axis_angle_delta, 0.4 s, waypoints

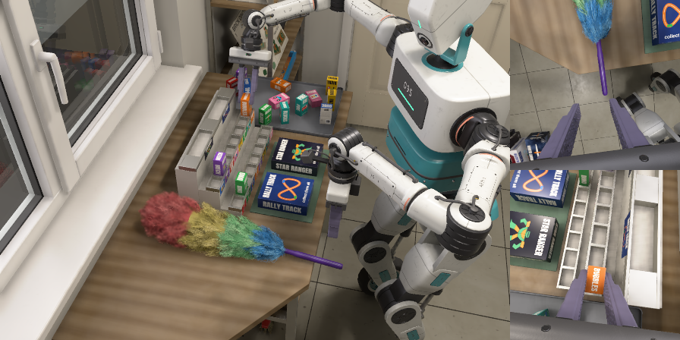R 496 -406 151, 18 37 -91, 90 -45 0, 27. L 397 222 197, 0 0 -100, -45 -89 0, 50. Base. Camera 784 1121 1255, -15 -72 -67, -98 21 -1

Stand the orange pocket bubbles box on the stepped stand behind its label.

right position: 0.0 0.0 -0.8; rotation: 0.29 -0.91 0.29 0.4; gripper: 3.8
left position: 0.0 0.0 -0.1; rotation: 0.43 0.77 0.47 0.2
base: 0.0 0.0 0.0
